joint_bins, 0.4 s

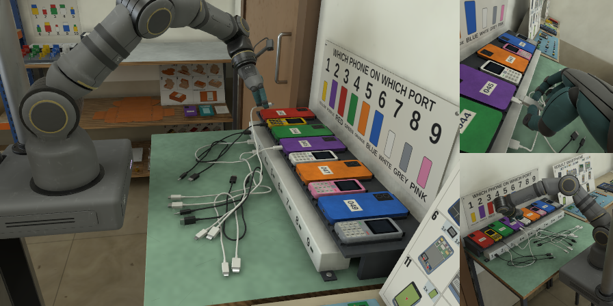R joints -6 42 42 79 117 -95 -18, 522 145 162, 37 -6 -93, -16 -99 0, 3, tips 15 27 90, 17 47 92, 6 38 53. Torso joints 565. Base. Camera 298 -731 502, 14 88 -46, 99 -14 1

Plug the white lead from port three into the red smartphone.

121 133 129 141 125 138 141 1 128 128 128 128 128 128 128 128 128 128 128 128 128
